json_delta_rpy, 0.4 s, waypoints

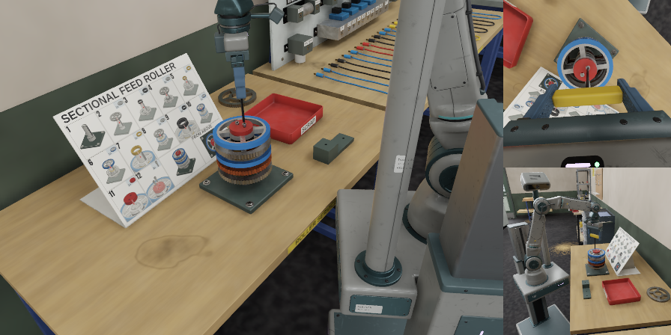R 209 443 291, 0 0 -100, -99 -16 0, 89. Base. Camera -630 281 682, 79 15 -59, 13 -99 -7

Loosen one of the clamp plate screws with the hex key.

{"arm": {"position": {"x": -1.1, "y": 0.0, "z": -9.1}, "rotation": {"roll": 0.0, "pitch": 0.0, "yaw": 1.1}, "grip": 0.72}, "base": {"forward": -0.1, "left": 0.0, "turn_left": 0.0}}
